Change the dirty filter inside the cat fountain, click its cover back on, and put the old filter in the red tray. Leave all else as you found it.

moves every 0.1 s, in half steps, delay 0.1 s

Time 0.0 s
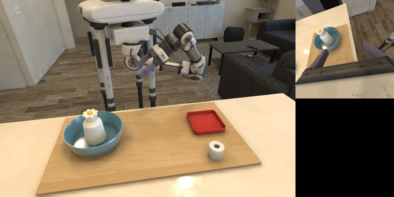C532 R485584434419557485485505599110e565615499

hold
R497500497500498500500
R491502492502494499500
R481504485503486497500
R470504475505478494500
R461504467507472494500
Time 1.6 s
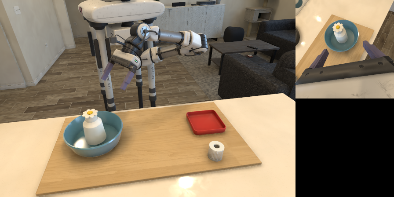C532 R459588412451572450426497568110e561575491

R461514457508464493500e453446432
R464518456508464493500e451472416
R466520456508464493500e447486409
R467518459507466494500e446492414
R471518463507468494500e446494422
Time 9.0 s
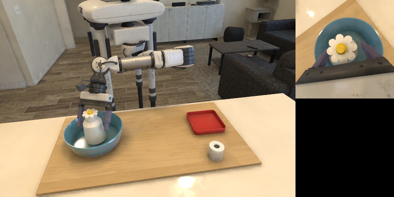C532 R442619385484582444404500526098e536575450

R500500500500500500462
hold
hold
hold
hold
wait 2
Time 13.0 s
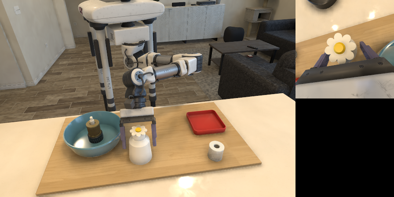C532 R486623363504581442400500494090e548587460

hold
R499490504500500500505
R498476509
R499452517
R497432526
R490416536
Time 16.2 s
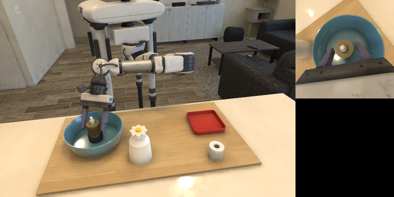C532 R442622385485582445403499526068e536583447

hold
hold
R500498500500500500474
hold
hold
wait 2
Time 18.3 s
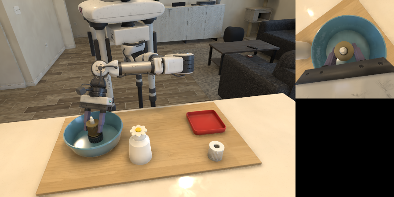C532 R442621384485582445403499526046e536582447

R502416501
R502396501
R511392501
R546416508500490500500
R583452513500480500500
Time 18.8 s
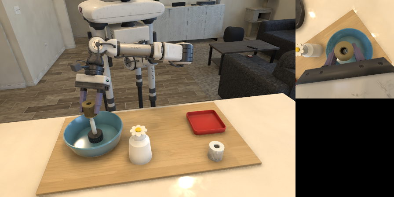C532 R443598385485582445403499526046e534572449

R607490517500476500500e556506557
R616510519502474499500
R618522520502472499500
R618520520499472498500
R619520522499474498500
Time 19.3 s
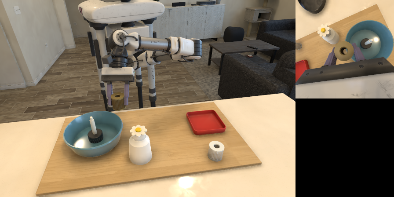C532 R471597389497582443400499503046e547573464

R619520522502474499500
R618522520502474499500
R618522520500472500500
R619522522500472500500e533530572
R619520522500474500500
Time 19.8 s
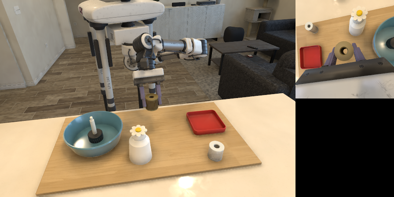C532 R502603394511582444402499480046e559578484

R617520522502474499500
R617520522499472498500
R617520522499472498500
R619520522500474500500
R619522522502474499500
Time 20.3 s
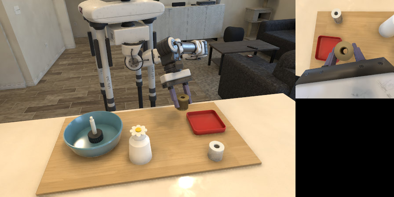C532 R532608400524582448409500458046e565585502

R612526522500474500500
R593542519499478498500
R569558515499484498500
R540554507500490500500
R515540502500496500500
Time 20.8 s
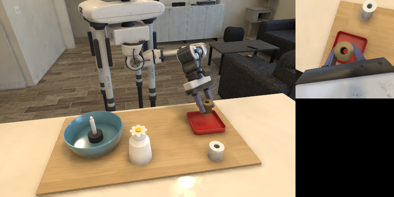C532 R556618404533582454419500442046e567591514

R502520499
hold
hold
hold
R498512501
R498524501
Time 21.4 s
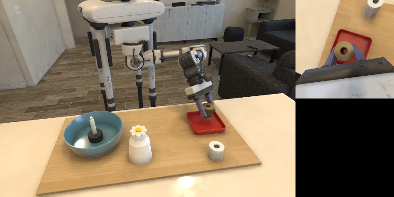C532 R556622404534582454419500441046e567594515

R500534500
R500534500
R501530502
R500522500500500500517
R500512500
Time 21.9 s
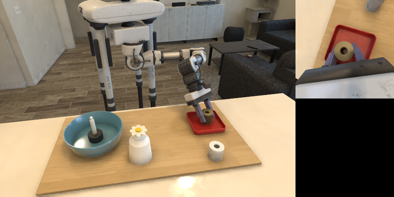C532 R556631404533582454419500441046e567598516

hold
R500504500
hold
hold
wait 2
R498490501500500500506
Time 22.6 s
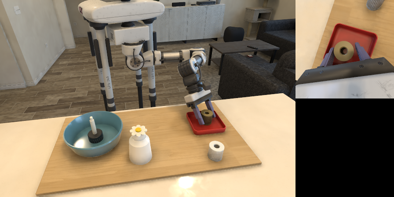C532 R556631404533582454419500441063e567599516

R497476503
R495454506
R493436506500500500515
R488422489500502500500
R486424465500506500500
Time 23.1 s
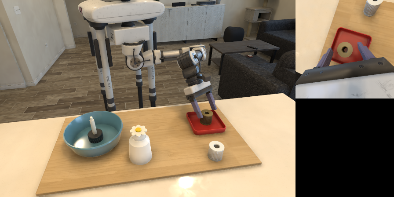C532 R555621405534582454419500441078e567594516

R484450432499510498500
R484480409498512499500
R485502396498514499500
R487506398498512499500
R487506406498512499500
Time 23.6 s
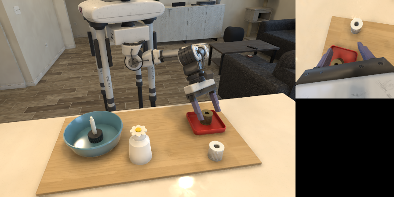C532 R551613383529582450413500450078e564587495

R489506418496510499500
R494504442498508499500
R496504464
R499500484498502499500
hold
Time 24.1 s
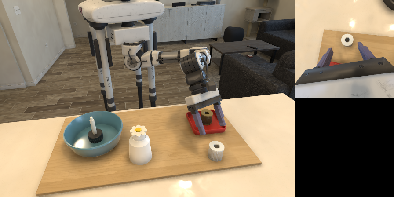C532 R549613369527581447411500455078e561588484

hold
hold
R501510496500500500490
R501520489
R502536479500502500500
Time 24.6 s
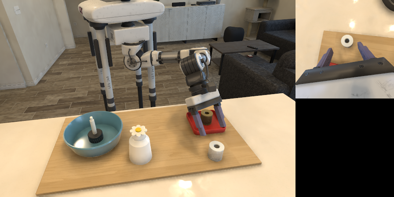C532 R549615369527580447411500455078e562588484

R502548472
R504550472500502500500
R507546473
R508540477
R508536477
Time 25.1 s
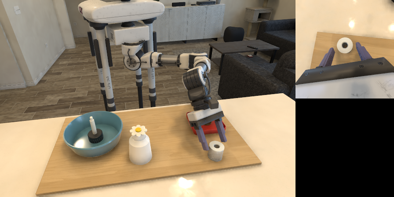C532 R550627361526580446410500456068e560595479

R508530483
R507522488
R504512493
hold
hold
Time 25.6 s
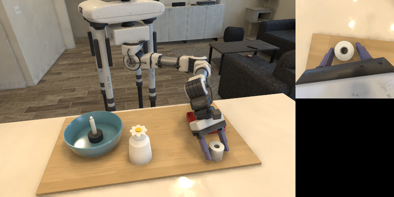C532 R552632358526580446410500456068e560597477

R501500502500500500474
hold
R500500500
hold
hold
hold
